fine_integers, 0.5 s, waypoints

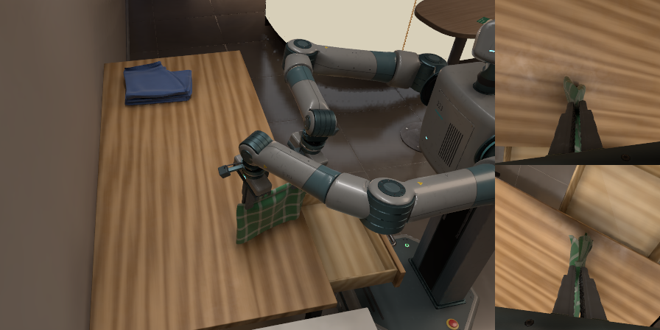R 579 -28 990, 17 -13 -98, -30 94 -18, 8. L 736 23 988, 4 -19 -98, 31 -93 19, 8. Base. Camera 925 887 1972, -16 -71 -68, -98 21 0
57853,-2780,98955,-4751,29498,-2383,819,73552,2256,98841,29096,4670,185,834,0,0,0

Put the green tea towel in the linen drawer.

56739,-4898,99184,-10509,27682,-1936,590,69105,6053,99079,27605,10527,718,471,-1,-1,-2
